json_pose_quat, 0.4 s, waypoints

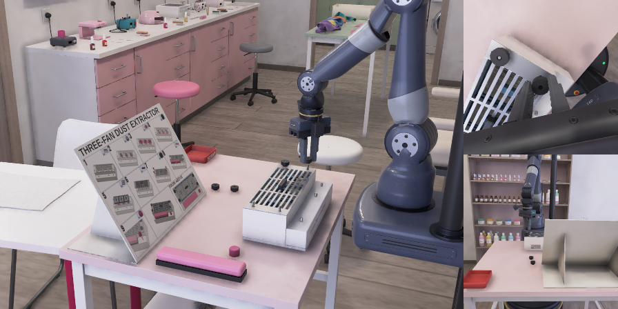R 336 -48 129, -1 0 -100, -65 -76 0, 24. Base. Camera -3 1469 718, 33 -87 -35, -93 -36 2
{"arm": {"position": [0.336, -0.048, 0.129], "rotation": [0.002, 0.939, -0.345, -0.002], "gripper": 0.024}, "base": [0.000, 0.000, 0.000]}

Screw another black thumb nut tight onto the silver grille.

{"arm": {"position": [0.335, -0.047, 0.121], "rotation": [0.002, 0.968, -0.252, -0.003], "gripper": 0.013}}
